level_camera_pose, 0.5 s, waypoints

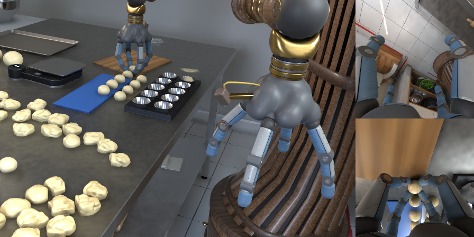R -131 511 1535, 0 100 0, 46 0 -89, 38, tips 0 -30 178, 28 0 178, 0 28 178, -28 0 178. L 199 378 627, 0 100 0, -87 0 50, 195, tips 0 110 179, 110 0 179, 0 -110 179, -110 0 179. Base. Camera 543, 4 42 90, 100 -9 0
R467628634500600500546500411038t500500500i500500500m500500500r500500500 L550594407500600500413500550195t500500500i500500500m500500500r500500500 B500500500

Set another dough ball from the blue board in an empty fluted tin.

R468623634500600500546500411034t500502500i498500500m500497500r502500500
